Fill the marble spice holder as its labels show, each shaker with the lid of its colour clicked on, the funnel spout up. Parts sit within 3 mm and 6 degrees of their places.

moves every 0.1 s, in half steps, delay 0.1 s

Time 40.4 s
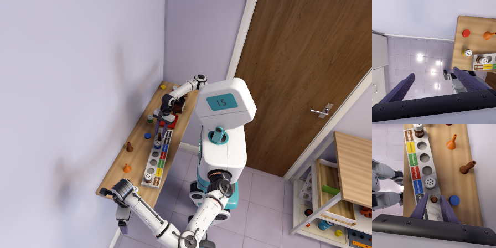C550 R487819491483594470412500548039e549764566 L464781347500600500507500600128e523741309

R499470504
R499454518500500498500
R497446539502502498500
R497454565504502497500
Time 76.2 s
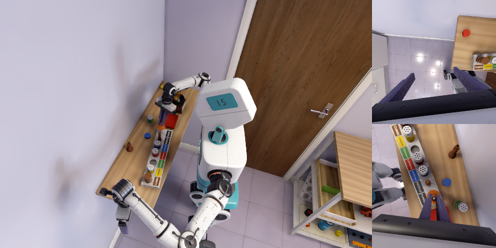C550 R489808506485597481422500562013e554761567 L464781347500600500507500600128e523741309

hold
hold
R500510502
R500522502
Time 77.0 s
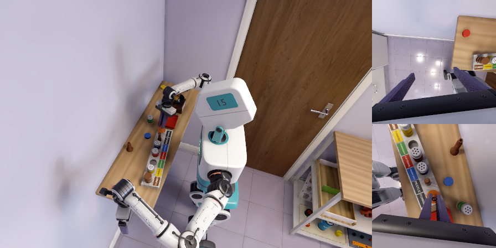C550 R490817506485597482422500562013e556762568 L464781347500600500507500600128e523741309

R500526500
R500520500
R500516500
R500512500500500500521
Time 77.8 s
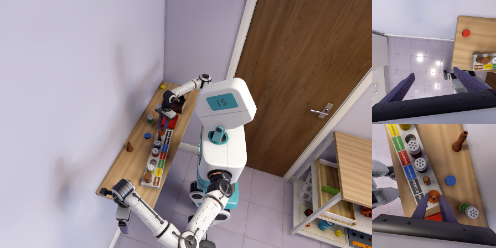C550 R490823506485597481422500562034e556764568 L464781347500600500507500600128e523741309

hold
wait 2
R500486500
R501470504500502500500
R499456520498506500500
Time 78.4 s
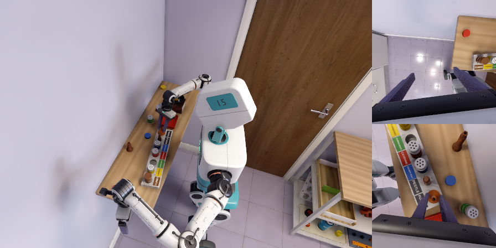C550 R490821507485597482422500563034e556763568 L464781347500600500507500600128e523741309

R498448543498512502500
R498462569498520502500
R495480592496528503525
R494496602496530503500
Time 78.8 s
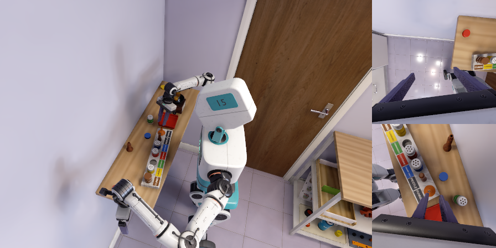C550 R489812518481597482430500572034e567760570 L464781347500600500507500600128e523741309

R495506604497530505500
R497512604497530505500
R497512604499530504500
R495512604499530506500
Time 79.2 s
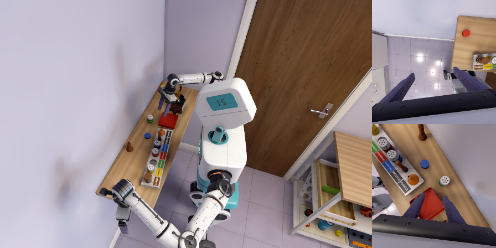C550 R488813542475595484449501586059e579757570 L464781347500600500507500600128e523741309

R495512604499530506500
R495512606499532504500e520500499
R495512606501532504500e514502498
R495510604501530506500e510504501
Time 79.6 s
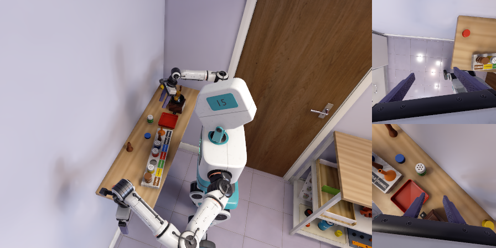C550 R487816565468594489470501596059e584756569 L464781347500600500507500600128e523741309

R497512605501530506500e504502499
R495510606501530506500
R497512605501530506500
R497512605501530506500
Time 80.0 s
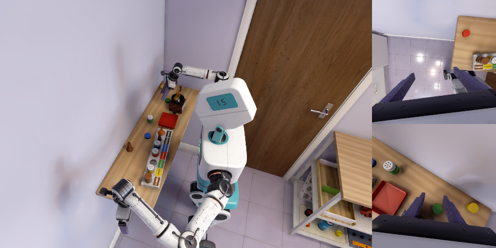C550 R486818589462593497493501600059e583757569 L464781347500600500507500600128e523741309

R497512605501532506500
R495512604503532506500
R495512604503530506500
R495514594503526504500
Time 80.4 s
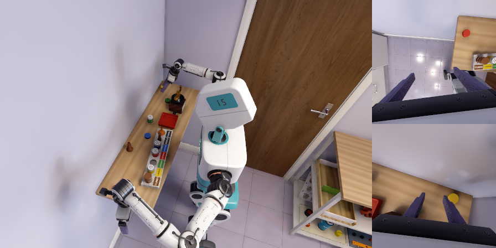C550 R485821612459591506517501599059e577758570 L464781347500600500507500600128e523741309

R497518577503522504500
R497520553503516504500
R498518531502510502500
R498512512
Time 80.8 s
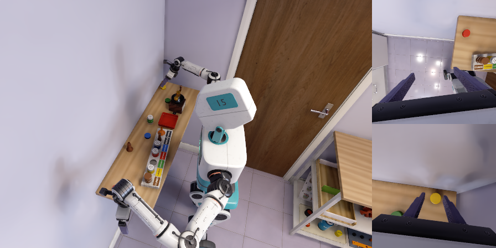C550 R485825627458590513531501595059e570760570 L464781347500600500507500600128e523741309

hold
hold
hold
R500508500
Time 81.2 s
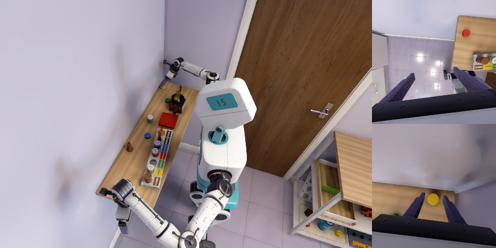C550 R485826628458590514532500595059e570761570 L464781347500600500507500600128e523741309

R500520500
R500528498
R500532498
R500528498
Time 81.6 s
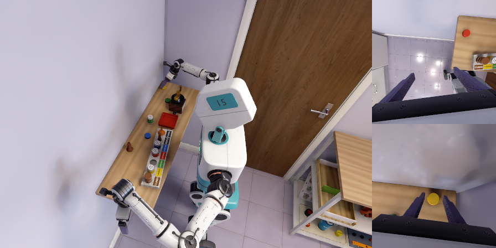C550 R485831628458590514532500595059e570761570 L464781347500600500507500600128e523741309

R500522500502500500475
R500512500
R500506500
hold
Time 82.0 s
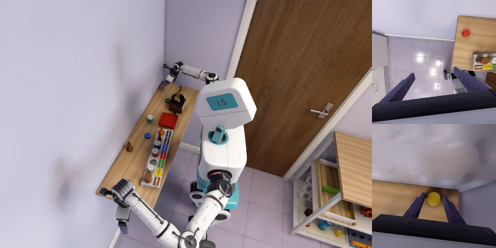C550 R485835628458590515532500595043e569762570 L464781347500600500507500600128e523741309

hold
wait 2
R502486500
R502468498
R496446486498498500500
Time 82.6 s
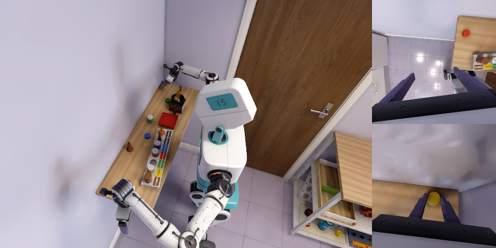C550 R485833628458590515532500595042e570761570 L464781347500600500507500600128e523741309

R492432469498494500500
R487436439500488500500
R484450413500484500500
R480468400500482500500
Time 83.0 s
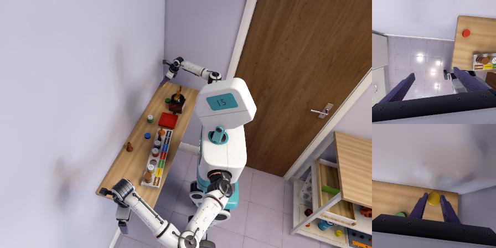C550 R483819618457590512526499597042e576758570 L464781347500600500507500600128e523741309

R479484394498480500500
R478494390498480500500
R480496390498480500500
R480496390498480498500
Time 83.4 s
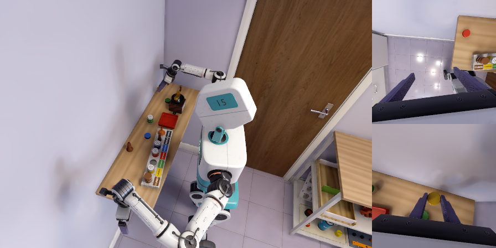C550 R478815594456589506512499599042e581756569 L464781347500600500507500600128e523741309

R482496389498480498500
R482496389498480500500
R482494389498478500500
R484496389498478500500
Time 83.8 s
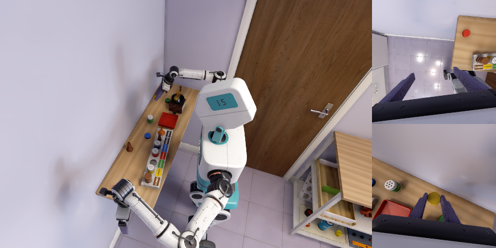C550 R474814569456590499496500600042e579757570 L464781347500600500507500600128e523741309

R486496391500480500500
R488494391500480500500
R490494390498480500500
R492496390498480500500
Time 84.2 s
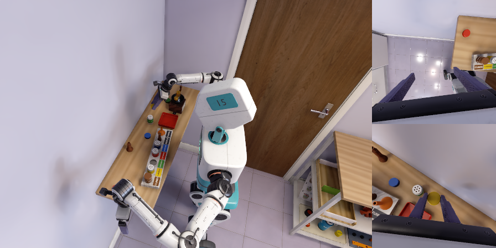C550 R471813545456590492481499598042e572759570 L464781347500600500507500600128e523741309

R492496390500480500500e451510497 Le502500500
R494494390500480500500e445506496
R496492389498480500500
R500496389498480498500
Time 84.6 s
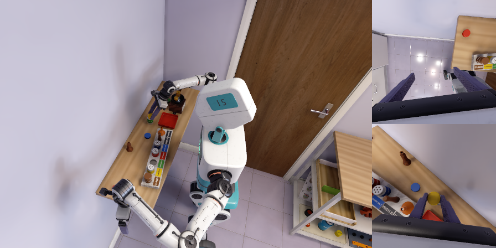C550 R470812520458590486466499594042e560761569 L464781347500600500507500600128e523741309

R501496391500480498500
R503494391500480500500
R506494388498480500500e430504478
R509494390498480500500
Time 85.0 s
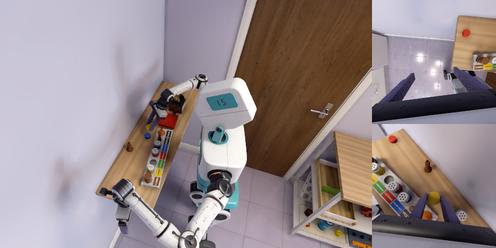C550 R471811495461590479452500588042e544763564 L464781347500600500507500600128e523741309

R511494391498480500500
R513496391498480500500
R513494389500480500500
R513494391500480500500
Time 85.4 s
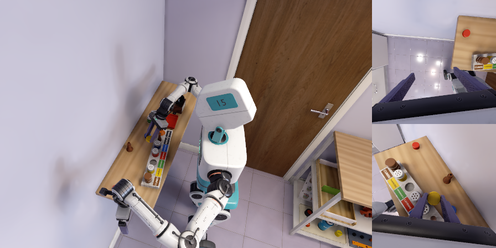C550 R473810471465590473439500579042e526765554 L464781347500600500507500600128e523741309

R515496391498480500500
R515498391498480500500e431494427
R513500395500480500500
R511508409498484500500
